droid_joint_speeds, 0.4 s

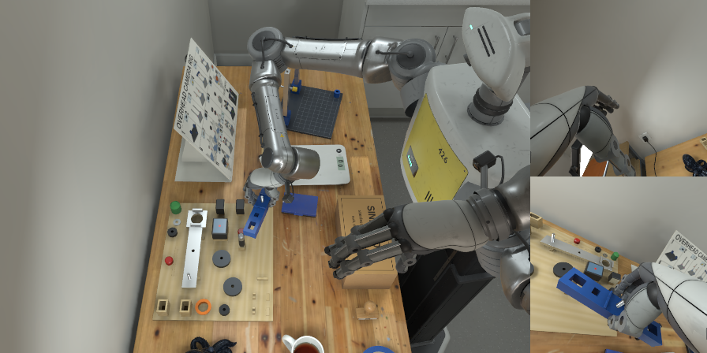R joints 65 50 -82 126 -141 99 -59, 470 -165 133, -3 2 -100, 86 -50 -4, 30, tips 15 26 134, 26 72 136, 7 72 135, -11 45 61. L joints 66 108 1 132 -86 86 -123, 385 289 658, 49 3 -87, -87 -1 -49, 104, tips 9 10 133, 25 -112 135, 6 -113 135, -11 -113 131. Torso joints 921. Base. Camera 571 541 1229, -9 -58 -81, -99 16 0

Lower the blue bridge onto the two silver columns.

[0.35, 0.17, -0.12, 0.08, 0.64, 0.26, 0.85, 0.85, 0.000, -0.001, 0.002, 0.000, 0.000, 0.000, 0.000, 0.000, 0.000, 0.000, 0.004, -0.002, 0.01, 0.00, -0.01, 0.00, 0.00, 0.00, 0.00, 0.00, 0.000, 0.000, 0.000, 0.000, 0.000, 0.000, 0.000, 0.000, 0.000, 0.000, 0.000, 0.000, 0.000, 0.000, 0.000, 0.000]
